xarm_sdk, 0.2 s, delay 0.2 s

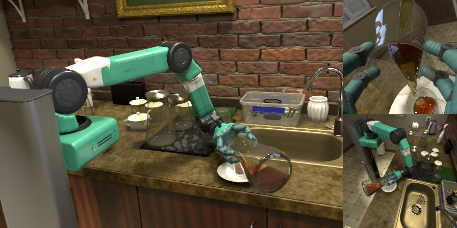R 361 -419 107, -70 -71 -6, -60 65 -47, 58, tips 19 -37 146, 18 38 146, -18 36 146, -18 -35 146. Camera -675 -690 608, 85 42 -33, 42 -91 -8
arm.set_servo_cartesian([361.2, -419.5, 107.2, -97.8, -61.9, 142.0])
arm.set_gripper_position(394)
arm.move_thumb(18.5, -36.6, 146.4)
arm.move_index(18.4, 37.9, 146.1)
arm.move_middle(-18.4, 36.1, 145.8)
arm.move_ring(-18.4, -35.5, 146.0)

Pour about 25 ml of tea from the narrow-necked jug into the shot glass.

arm.set_servo_cartesian([360.9, -419.1, 108.9, -95.6, -62.0, 140.0])
arm.set_gripper_position(294)
arm.move_thumb(17.7, -10.9, 138.5)
arm.move_index(23.4, -2.1, 130.2)
arm.move_middle(-13.4, -2.9, 135.8)
arm.move_ring(-13.4, 4.6, 133.0)
